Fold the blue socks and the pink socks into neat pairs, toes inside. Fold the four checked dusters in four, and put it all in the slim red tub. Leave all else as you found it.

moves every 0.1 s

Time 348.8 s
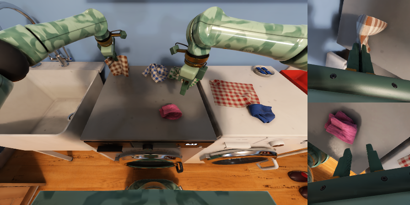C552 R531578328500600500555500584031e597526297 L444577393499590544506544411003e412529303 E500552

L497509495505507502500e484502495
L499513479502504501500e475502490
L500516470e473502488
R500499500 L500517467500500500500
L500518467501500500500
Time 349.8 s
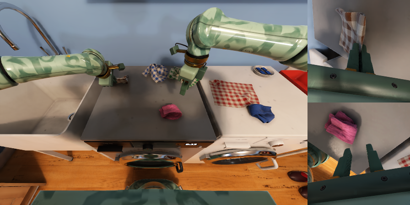C552 R531579329500600500555500584031e597526297 L443597365500583555499556417003e389535291 E500552

L500524473506500500500
L500522477505500500500
L500518481505500500500
L500513486
L500509490502501500500
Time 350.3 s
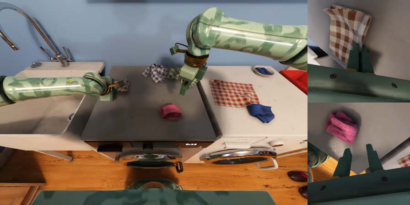C552 R531579329500600500555500584031e597526297 L443606356501578562499562422003e384541286 E500552

L500504494
L500501498501500500500
hold
hold
hold
L499499499500500500510
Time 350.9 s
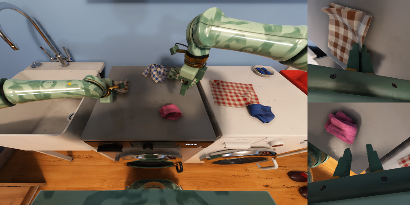C552 R531579329500600500555500584031e597526297 L443607355501578563499563422003e383542285 E500552

L499499498500500500511
L500498497
L501498496500500500506
L500498493
L500498489e496495497
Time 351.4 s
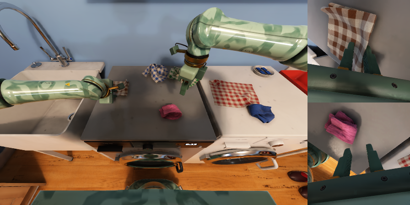C552 R531579329500600500555500584031e597526297 L443607353501578563499563422020e382542284 E500552

L500499482
L500499476
L500498474499499500500
L500496476497498499503
L502491482493494497500
